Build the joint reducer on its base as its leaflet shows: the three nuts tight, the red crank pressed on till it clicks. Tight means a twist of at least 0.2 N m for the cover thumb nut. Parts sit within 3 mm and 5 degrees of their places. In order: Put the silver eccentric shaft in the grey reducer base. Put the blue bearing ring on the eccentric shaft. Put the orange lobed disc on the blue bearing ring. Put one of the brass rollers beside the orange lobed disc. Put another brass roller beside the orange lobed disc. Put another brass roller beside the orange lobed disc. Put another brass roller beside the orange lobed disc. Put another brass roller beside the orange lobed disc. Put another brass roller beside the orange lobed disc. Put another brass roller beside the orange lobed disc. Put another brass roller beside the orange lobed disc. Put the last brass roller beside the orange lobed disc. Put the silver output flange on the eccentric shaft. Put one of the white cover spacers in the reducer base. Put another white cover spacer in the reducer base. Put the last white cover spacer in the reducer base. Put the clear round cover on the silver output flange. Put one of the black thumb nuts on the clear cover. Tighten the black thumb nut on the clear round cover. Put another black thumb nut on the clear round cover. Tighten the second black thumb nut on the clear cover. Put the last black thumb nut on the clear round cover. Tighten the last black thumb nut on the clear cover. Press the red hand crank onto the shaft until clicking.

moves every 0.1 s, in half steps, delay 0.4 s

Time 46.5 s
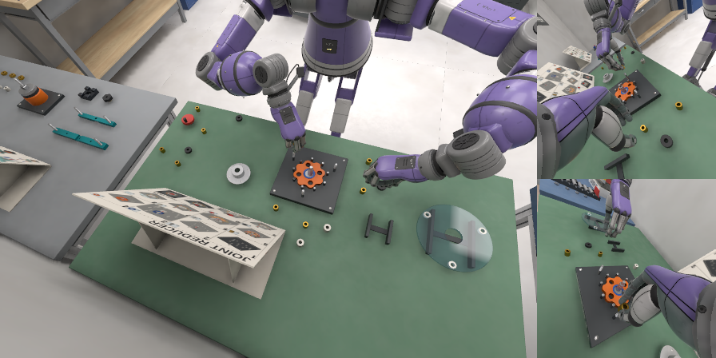C561 R512649359505600504535502406006t515535624i524557625m506555625r490543556e444631424 L565648325500600500594500465025t515473624i523433625m506433625r490460566e632587369

R542528470500516497500
R528530480498512499500
R513528491e510508501
R505528497e500506506
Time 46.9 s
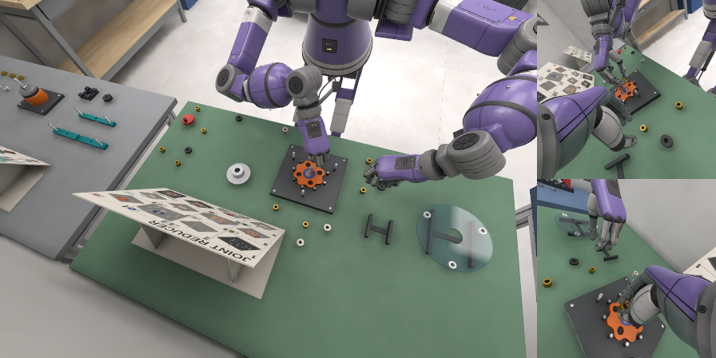C561 R528652348509600504515503401006t515535624i524557626m506555625r490543556e462633411 L565648325500600500594500465025t515473624i523433625m506433625r490460566e632587369

R498526499
R497526500
R499516502
hold
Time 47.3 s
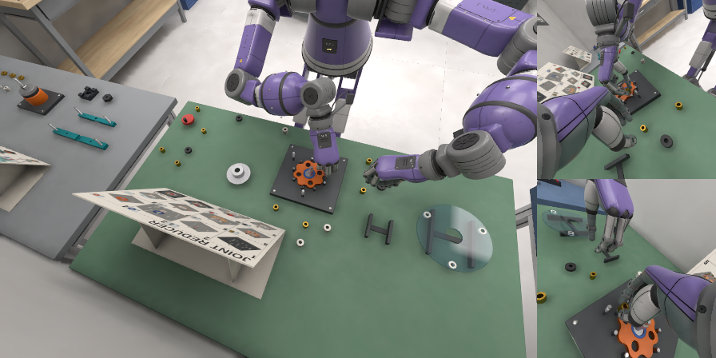C561 R533658344509600503508502400006t515535624i524557626m506555625r490543556e469635408 L565648325500600500594500465025t515473624i523433625m506433625r490460566e632587369

hold
Rt502510497i497491496m500496498
R500500500t502512497i497489496m500495498
R500504500t502514495i497488495m500494497
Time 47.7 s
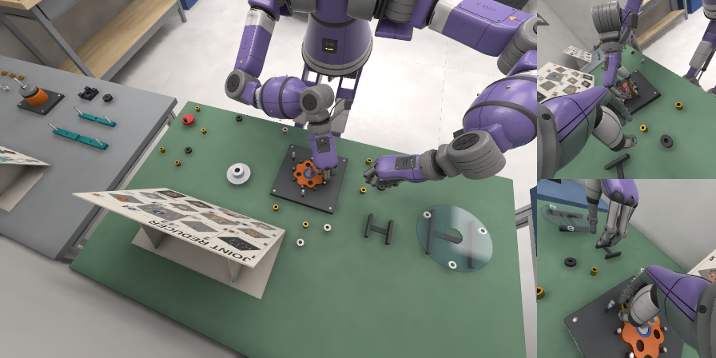C561 R533662344510600503508502400006t515535624i525557626m506555625r490543556e469637410 L565648325500600500594500465025t515473624i523433625m506433625r490460566e632587370

R501506498502500504500t502512497i498491497m500495498
R503506500502500513500t501504499i499497499m500499500
R506506500503500518500t500499500i500501500m500501500
R503504500501500514500i500502500m500502500
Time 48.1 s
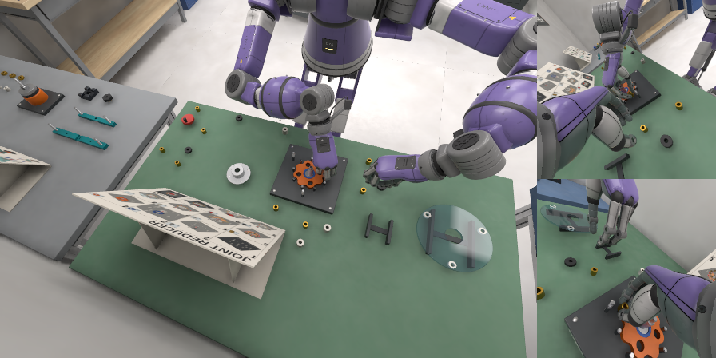C561 R533662344510600503508502400007t516534624i524557626m506555625r490543556e469637410 L565648325500600500594500465025t515473624i523433625m506433625r490460566e632587369

Rt499499499i500502500m500503500 L497500500
R500500500t499498500i500502500m500504501 L479504497500498500500
R500494500t499495500i500506500m500509501r500499502 L458508493500494500500
R500478500m500511500r500499505 L440510490500490500500
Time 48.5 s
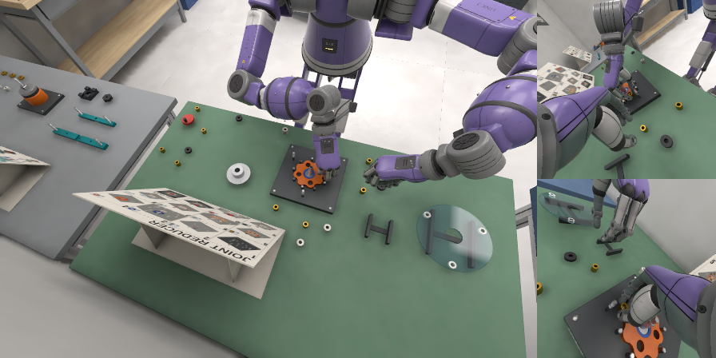C561 R534663344502600504508504400008t516533624i524558626m506555625r490543556e471635408 L565648325500600500594500465025t515473624i523433625m506433625r490460566e632587369

R495460503t500498500i500502500m500506500r500499505 L423512489500488500500
R477450512t500497500i500503500m500504500r500499505 L408516487500488500500e442502469
R452450522t500499500m500501500r500499505 L398518486500486500500e432498468
R429462533i500502500r500499505 L396518486499484502500e427500468
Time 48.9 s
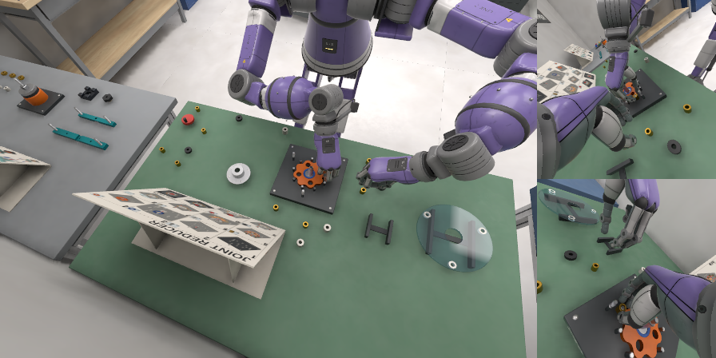C561 R534662344499600504507504400018t515530624i524563626m506561626r490542557e472635407 L559649324500600500595500468025t515473624i523433625m506433625r490460566e630588368

R414476542 L396516486499484502500
R407496546500500500500 L397520485500484500500
R403506548e413502570 L394520485498484499500
R401512550 L397520485497486500500
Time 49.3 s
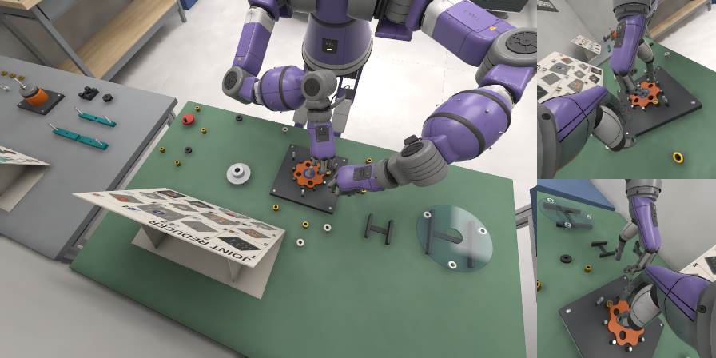C561 R527652347499600503508503400025t515527624i524567626m506567625r490541564e468632407 L539652322500600501597500477025t515473624i523433625m506433625r490460566e617588361

R403510548500500500500 L404518486499486502500e413510491
R406510548 L415516488499488502500e420508497
R406512548500500500500 L428514488497490500500
R403512548 L444514491497490500500
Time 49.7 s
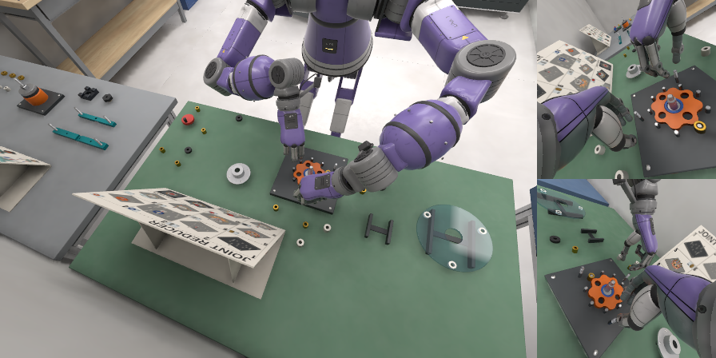C561 R509651356500600503507503400025t515527624i524567626m506567625r490540566e451632419 L520656319501600501599500487025t515473624i523433625m506433625r490460566e600590356

R403512548500500500500 L460510494
R403510548 L480504496500496500500
R403510548
R403510548498500499500 L500500500
